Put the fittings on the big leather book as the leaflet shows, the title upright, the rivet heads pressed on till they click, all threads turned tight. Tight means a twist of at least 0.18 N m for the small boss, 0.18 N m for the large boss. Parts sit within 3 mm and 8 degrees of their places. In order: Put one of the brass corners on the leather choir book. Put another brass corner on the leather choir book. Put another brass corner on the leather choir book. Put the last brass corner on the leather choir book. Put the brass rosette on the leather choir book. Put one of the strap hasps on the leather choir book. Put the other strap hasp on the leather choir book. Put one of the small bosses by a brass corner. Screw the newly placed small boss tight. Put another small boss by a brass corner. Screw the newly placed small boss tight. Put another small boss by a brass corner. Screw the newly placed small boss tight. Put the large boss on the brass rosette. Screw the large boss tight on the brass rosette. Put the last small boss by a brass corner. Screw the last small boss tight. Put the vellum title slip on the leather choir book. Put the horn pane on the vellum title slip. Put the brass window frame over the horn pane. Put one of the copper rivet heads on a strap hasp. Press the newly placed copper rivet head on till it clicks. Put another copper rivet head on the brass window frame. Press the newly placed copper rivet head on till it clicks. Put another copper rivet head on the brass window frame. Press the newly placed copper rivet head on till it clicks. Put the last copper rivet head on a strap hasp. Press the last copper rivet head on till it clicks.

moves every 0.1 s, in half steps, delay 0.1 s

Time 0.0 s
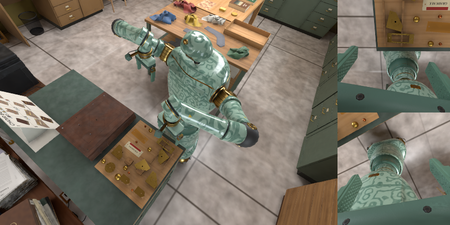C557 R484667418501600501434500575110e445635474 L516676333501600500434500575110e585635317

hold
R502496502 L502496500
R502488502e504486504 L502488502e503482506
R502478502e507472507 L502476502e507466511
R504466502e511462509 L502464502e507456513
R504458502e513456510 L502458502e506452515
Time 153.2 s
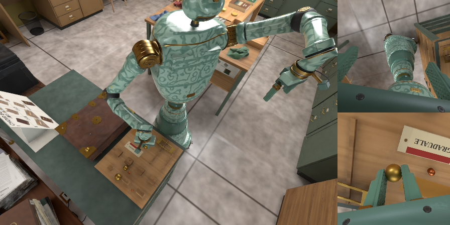C557 R484740344500600501400500507024e436686395 L628630362500600500409500458110e652582429

R388460527502424500500e422418547
R384472527502424500500e442430564
R382478527500424502500e461446574
R380482528500426502500e475458578
R378482528500426504500e487468575
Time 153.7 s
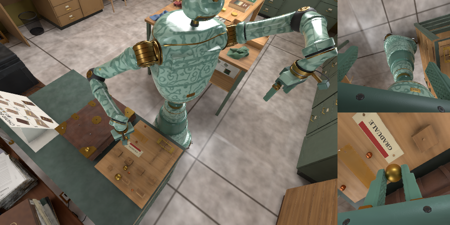C557 R454731351501600501419501441024e418667410 L628630362500600500409500458110e652582429

R378482528500424504500e502484571
R378482528500424502500e518508567
R378482528500426502500e530528554
R380484530500426502500e522520537
R380484530500424502500e507502523
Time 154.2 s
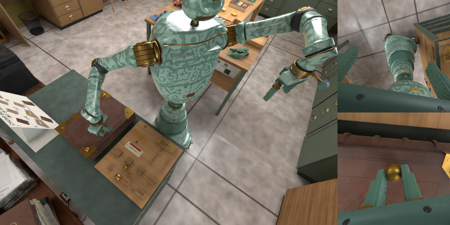C557 R425727358501600501469501405024e420666429 L628630362500600500409500458110e652582429

R378484530500424502500e499492510
R378484528500424502500e496494500
R380486528500426502500
R380492528500426504500
R384500527500428504500
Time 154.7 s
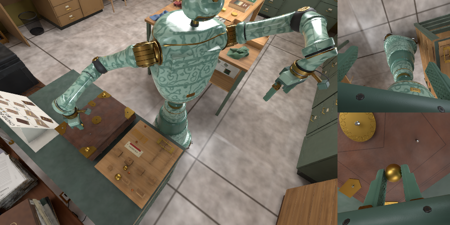C557 R389723366501600501543501410024e420665430 L627630362500600500409500458110e652583429

R409516522500438502500
R440528513500452502500
R471520509500474502500
R490506503
R498498502500498502500
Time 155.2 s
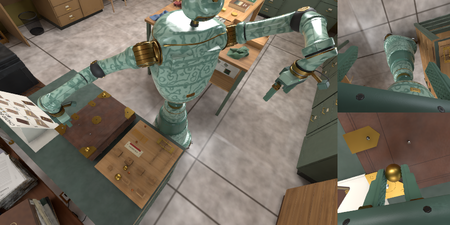C557 R372727370500600502576501436024e419666423 L627630362500600500409500458110e652582429

R500498500
R496500500
R475498489
R452498482
R450508482
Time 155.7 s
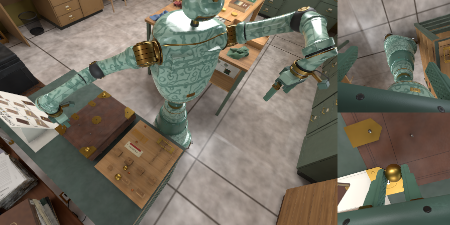C557 R368727369500600502577501436024e418666421 L628630362500600500409500458110e652582429

R461518485
R479516492
R492510497
R500508502
R500506502
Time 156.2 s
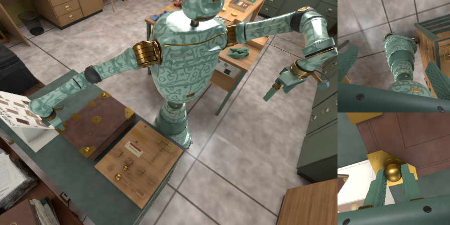C557 R362731366500600502577501436024e416664411 L627630362500600500409500458110e652582429

R500504500
hold
hold
R500502502500548500500
R500502502500598500500
R500502502500616500500
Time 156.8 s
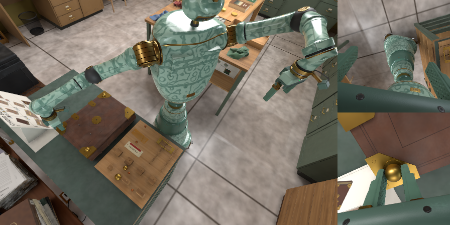C557 R362731366500600501559501420024e417664410 L628630362500600500409500458110e652582429

R500502502500616500500
R500502502500618500500
R500502502500618500500e505508495
R500502502500618500500
R500502502500618500500
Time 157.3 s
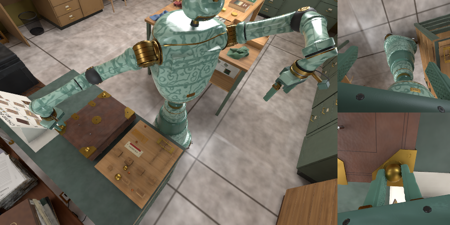C557 R362731366500600502457501410024e417665410 L628630362500600500409500458110e652582429

R500502502500618500500
R500502502500616500500
R500502500500616500500
R500502500500618500500
R500502500500618500500
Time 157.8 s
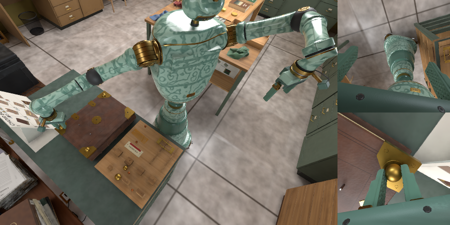C557 R362731366500600502400500496024e418666409 L628630362500600500409500458110e652582429

R500502502500616500500
R500502500500616500500
R500502500500618500500
R500502500500618500500
R500502500500616500500e509514495
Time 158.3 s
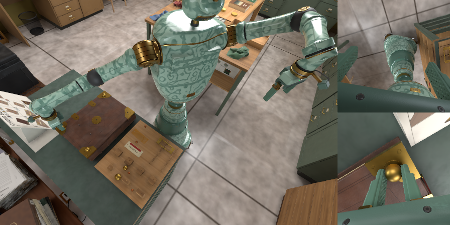C557 R362731366500600502441499581024e419667409 L628630362500600500409500458110e652582429

R500502500500616500500
R500502500500618500500
R500502500500618500500
R500502502500616500500
R500502502500616500500
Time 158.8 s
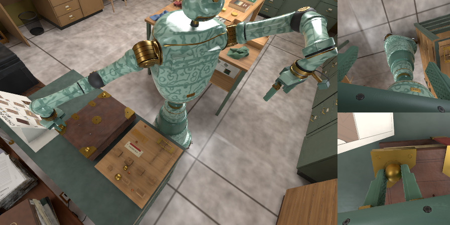C557 R362732366500600501545499589024e420670407 L628630362500600500409500458110e652583429

R500502502500612500500
R500502502500586500500
R500502502500554500500
R500502502500526500500
hold
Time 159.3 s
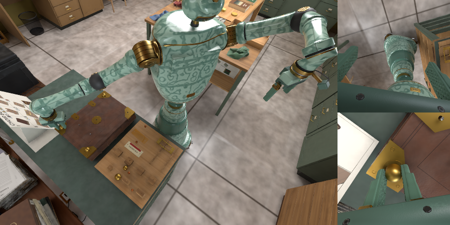C557 R362732366500600501597500523024e421672406 L628630362500600500409500458110e652583429

hold
R500502502500500500510
R500502502500500500508
hold
hold
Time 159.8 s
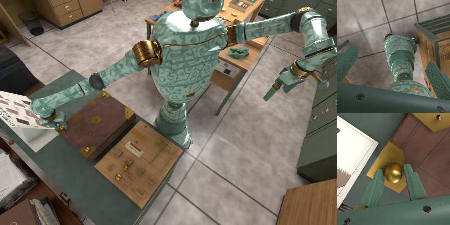C557 R362732366500600501598500521032e421672406 L627630362500600500409500458110e652583429

R500498500500492500500
R500498500500452500500
R500496502500408500500
R500498502500388500500
R500498500500384500500
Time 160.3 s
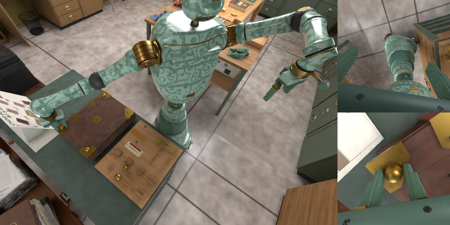C557 R362732366500600501578499562032e421671407 L627630362500600500409500458110e652583429

R500498500500384500500
R502500500500384500500
R500500502500384500500
R500500502500384500500
R500498500500384500500
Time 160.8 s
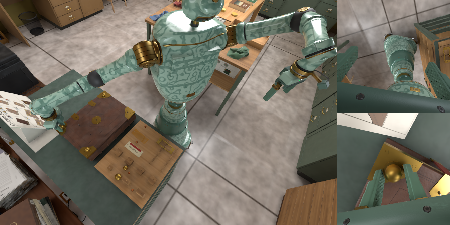C557 R362732366500600502492498600032e419669408 L627630362500600500409500458110e652583429

R500498500500384500500
R500498500500384498500
R500500500500382500500
R500500500500384500500
R500500502500384500500
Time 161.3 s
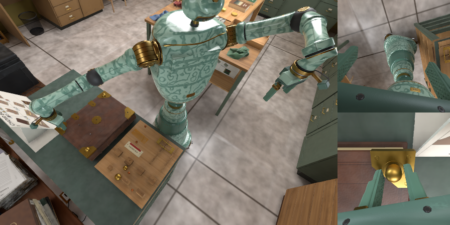C557 R362731366500600502408499539032e418667409 L627630362500600500409500458110e652583429

R500498500500384500500
R500500500500384500500
R500500500500384500500
R500500502500384500500
R500498502500384500500
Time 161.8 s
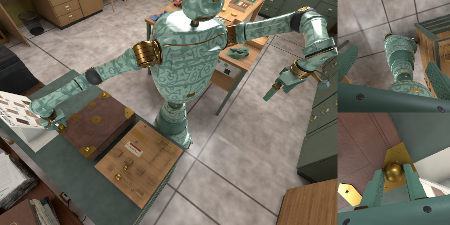C557 R362732366500600502430501429032e417666410 L627630362500600500409500458110e652583429

R500498500500384500500
R500500500500384500500
R500500500500384500500
R500500500500384500500
R500498500498390500500
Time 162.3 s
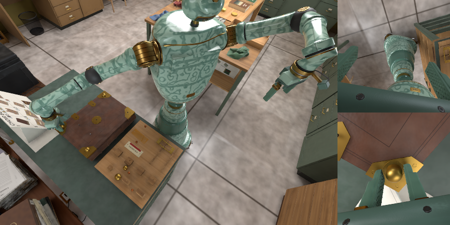C557 R362732366500600502530502405032e417665410 L627630362500600500409500458110e652583429

R500498500498420500500
R500500500500456500467
R500500500500482500500
hold
hold
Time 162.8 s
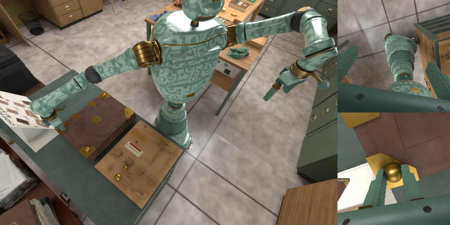C557 R362732366500600501573501432025e417664411 L628630362500600500409500458110e652583429

R500500502500510500500
R500500502500550500500
R500500502500592500500
R500500500500612500500
R500500502500616500500
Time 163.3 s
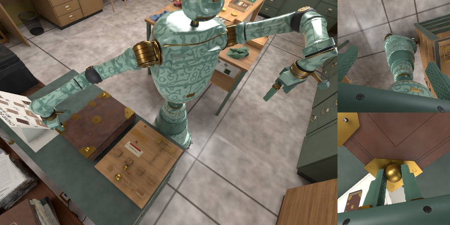C557 R362732366500600501535501406025e417664411 L628630362500600500409500458110e652583429

R500500502500616500500e505508495
R500500502500616500500
R500500502500616500500
R500500502500616500500
R500500502500616500500
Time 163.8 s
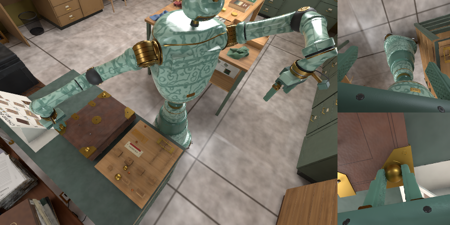C557 R362732366500600501434501425025e418666410 L628630362500600500409500458110e652582429

R500500502500616500500
R500500502500616500500
R500500502500616500500
R500500502500616500500
R500500502500618500500
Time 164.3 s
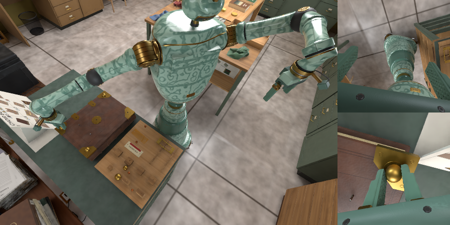C557 R362732366500600502403500524025e418667409 L628630362500600500409500458110e652582429

R500500502500618500500
R500500502500616500500
R500500502500616500500
R500500502500616500500
R500500502500616500500
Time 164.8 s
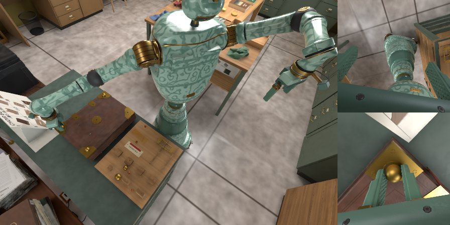C557 R362732366500600501476499597025e419668409 L628630362500600500409500458110e652582429

R500500502500616500500e509512493
R500500502500616500500
R500500500500616500500
R500500500500616500500
R500500502500610500500
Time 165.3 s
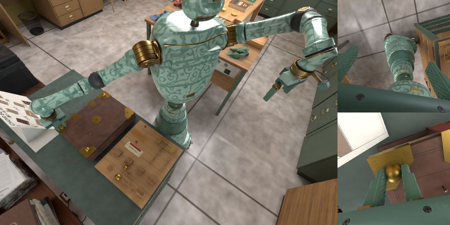C557 R362732366500600501575499566025e420670407 L628630362500600500409500458110e652582429

R500500502500580500500
R500500502500544500500
R500500500500518500500
hold
hold
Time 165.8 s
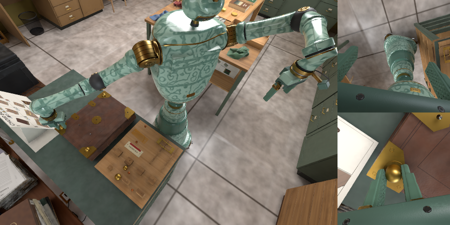C557 R362732366500600501598500521025e422671406 L628630362500600500409500458110e652582429

hold
R500500502500500500510
R500500502500500500508
hold
hold
R500498500500474500500
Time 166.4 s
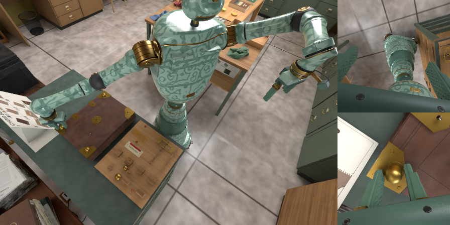C557 R362732366500600501598500521033e422672406 L627630362500600500409500458110e652582429

R500498500500428500500
R500498500500394500500
R500500500500384500500
R500500500498384500500
R500500500500384500500
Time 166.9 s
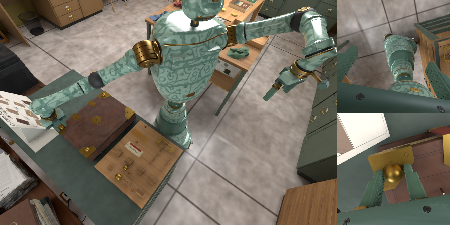C557 R362732366500600501554499584033e420670407 L627630362500600500409500458110e652582429

R500498500500384500500
R500498502500384500500
R500500500500384500500
R500500500500384500500
R500498502500384500500
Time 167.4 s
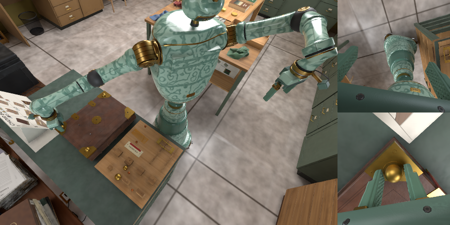C557 R362732366500600501451499587033e419668408 L627630362500600500409500458110e652582429

R502498500500384500500
R500500500500384500500
R500500500500384500500
R500500500500384500500
R500500502500384500500
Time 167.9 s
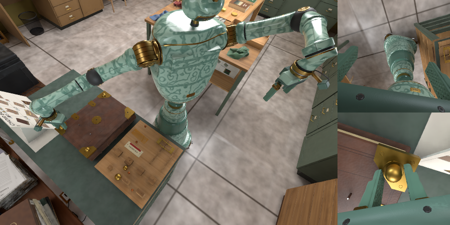C557 R362732366500600501400500497033e418667409 L627630362500600500409500458110e652582429

R500498502500384500500
R500498500500384500500
R500500500500384500500
R500500500500384500500
R500500500500384500500
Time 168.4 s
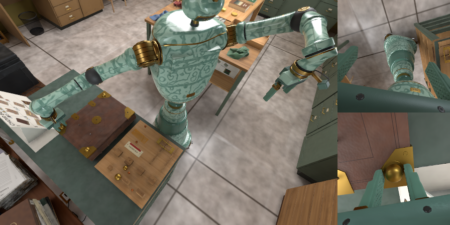C557 R362732366500600502456502410033e417665410 L627630362500600500409500458110e652582429

R500498500500384500500
R500498502500384500500
R500498500498382500500
R500500500498404500500
R500500500500440500500
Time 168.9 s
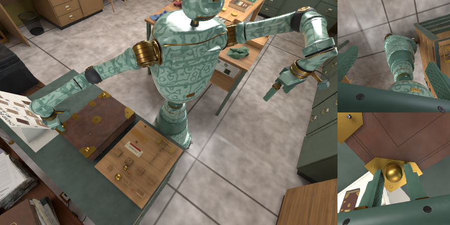C557 R362732366500600501558501419033e417664410 L627630362500600500409500458110e652582429

R500500500500472500467
R500498500500490500500
hold
hold
R500500502500526500500
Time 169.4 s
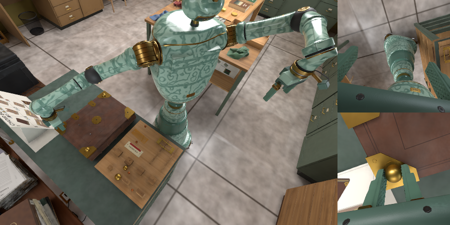C557 R362732366500600502573501432025e417664410 L627630362500600500409500458110e652582429

R500500502500572502500
R500500502500606502500
R500500502500616500500
R500500502500616500500
R500500502500616500500e505508495
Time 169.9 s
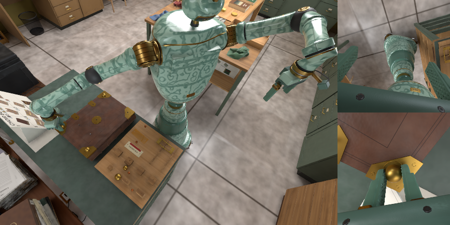C557 R362732366500600502504502400025e417664410 L628630362500600500409500458110e652582429

R500500502500616500500
R500500502500616500500
R500500502500616500500
R500500502500616500500
R500500502500618500500
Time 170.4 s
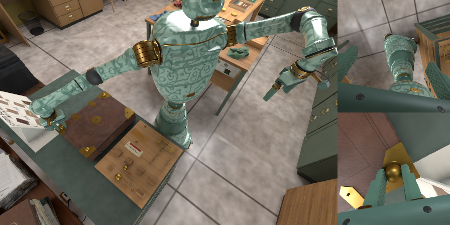C557 R362732366500600502413501450025e418666410 L627630362500600500409500458110e652582429

R500500502500616500500
R500500502500616500500
R500500502500616500500
R500500502500616500500
R500500502500616500500
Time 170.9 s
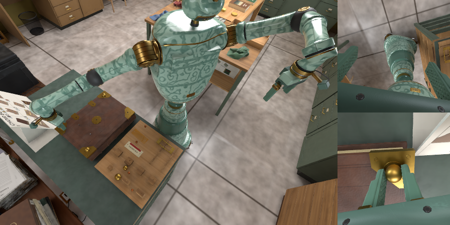C557 R362732366500600502410499544025e418667409 L628630362500600500409500458110e652582429

R500500502500616500500
R500500502500618500500
R500500502500618500500
R500500502500616500500
R500500502500616500500
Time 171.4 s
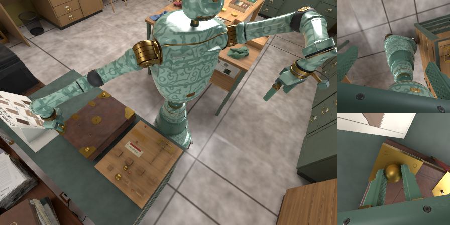C557 R362732366500600501509499600025e419668408 L628630362500600500409500458110e652582429

R500500502500616500500e509514493
R500500500500616500500
R500500502500616500500
R500500502500596500500
R500500502500560500500
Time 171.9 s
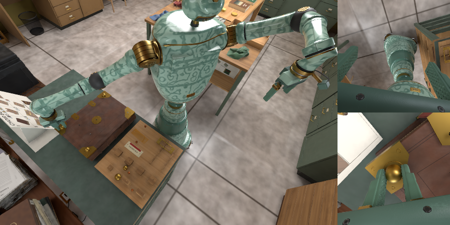C557 R362732366500600501591500540025e421671406 L628630362500600500409500458110e652582429

R500500502500528500500
R500500502500510500500
hold
hold
R500500500500500500510
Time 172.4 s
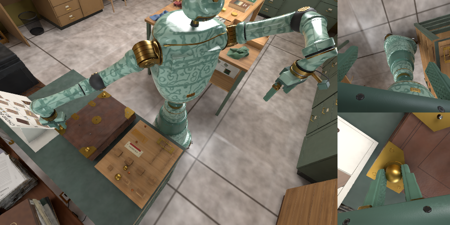C557 R362732366500600501598500521025e422672406 L628630362500600500409500458110e652582429

R500500500500500500508
R500498500
R500498500
R500498500500490500500
R500500500500450500500
